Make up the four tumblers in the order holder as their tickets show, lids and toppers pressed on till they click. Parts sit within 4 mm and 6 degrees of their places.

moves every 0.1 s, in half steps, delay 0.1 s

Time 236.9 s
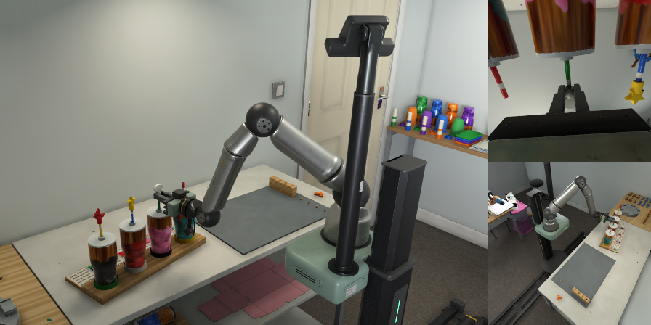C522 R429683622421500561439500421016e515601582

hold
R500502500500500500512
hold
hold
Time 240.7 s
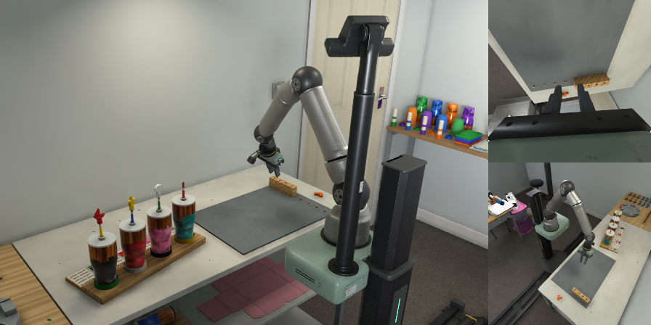C522 R541701717524591534439487578028e555585638

R569528568488536523500
R569528568488536523500
R569528570489534525500
R567528570487534525500
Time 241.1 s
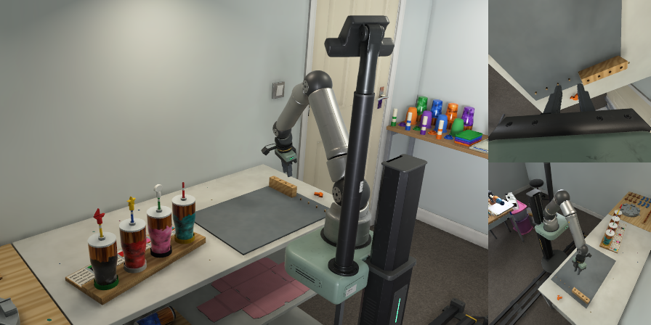C522 R554707730516596522461486591028e564590650

R567528570486536523500
R565528570488536523500
R565528569488536523500
R565530569488536523500
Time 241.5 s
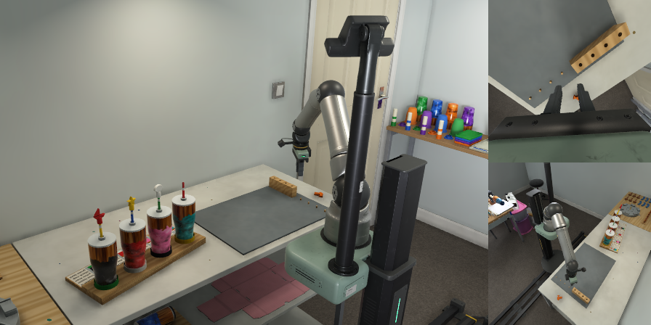C522 R571714747501600508494492599028e582605668

R560538565488534523500
R547562550491526518500
R531582534496516511500
R514576518499506504500
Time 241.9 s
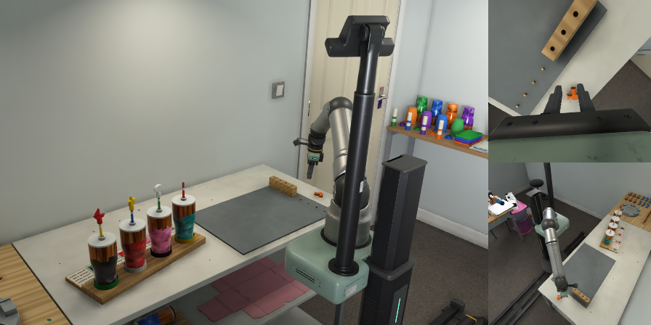C522 R581724758489599502514499599028e591619677

R505556505
R500528500
hold
R500500500
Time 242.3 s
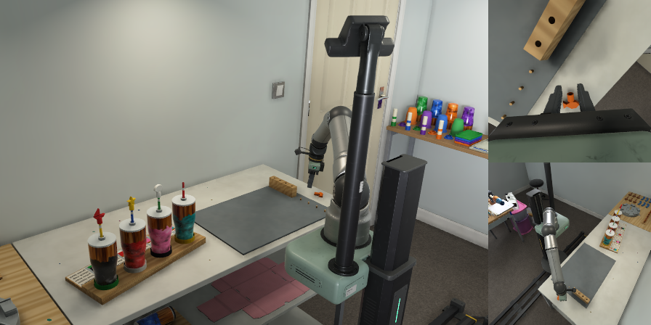C522 R582734759488599502515500599028e593629681

hold
R504502499
R520510496
R538518494
R538528494
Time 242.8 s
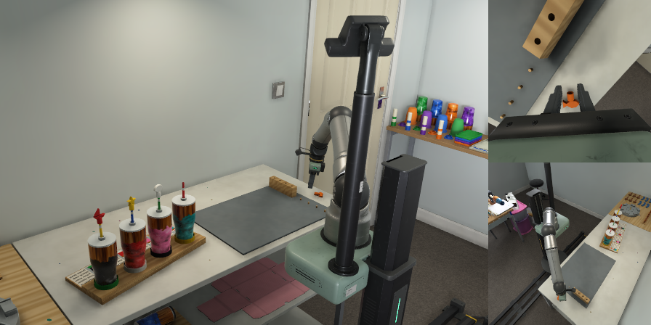C522 R584735759488599502515500599028e594629681

R527534494
R514536497
R504534499e493522507
R500520500
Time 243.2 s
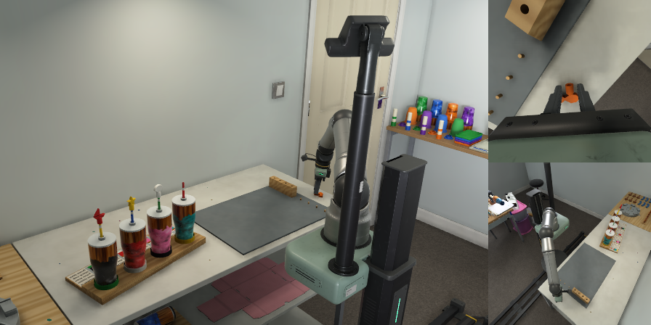C522 R590742758488599502515500599028e598633682

R498506500
hold
hold
R500500500500500500472
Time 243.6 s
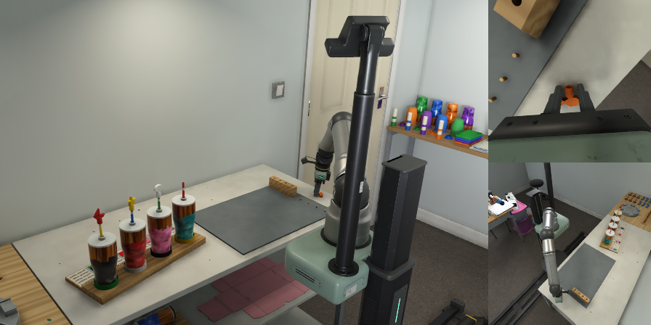C522 R590745758488599502515500599028e597634683

hold
hold
hold
hold
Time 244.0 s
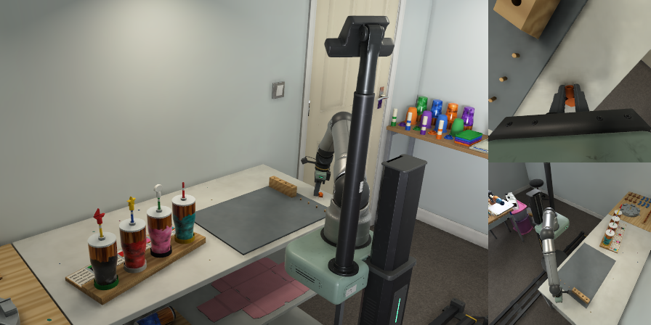C522 R590745758488599502515500599015e597634683

hold
R498472498
R493444493
R478424480
R460422465500498498500
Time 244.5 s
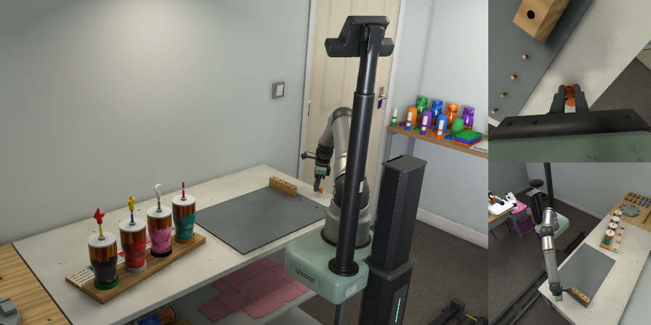C522 R589737757488599502515499599015e596630681

R453432459504486491500
R452450457509470482500
R450460453511462475500
R445462448515460473500
